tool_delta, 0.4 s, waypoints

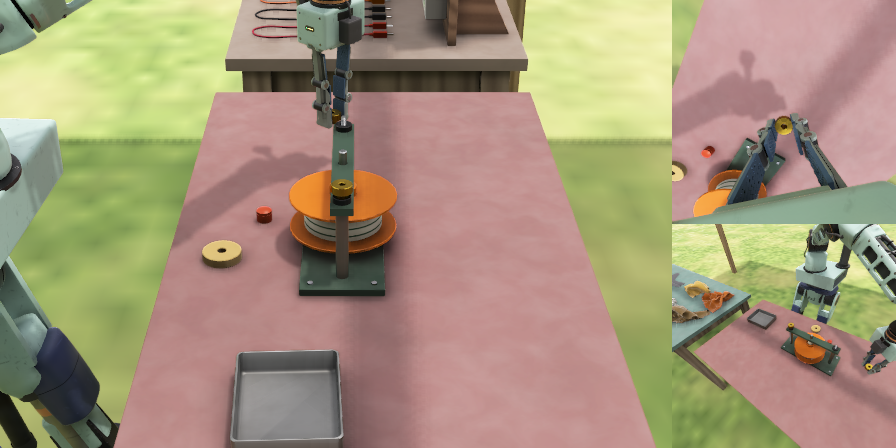R -11 710 1585, 1 100 1, 67 -1 74, 25. Base. Camera 805, 0 50 86, 100 1 0

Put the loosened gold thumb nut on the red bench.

R504503542500499529475 B500500500
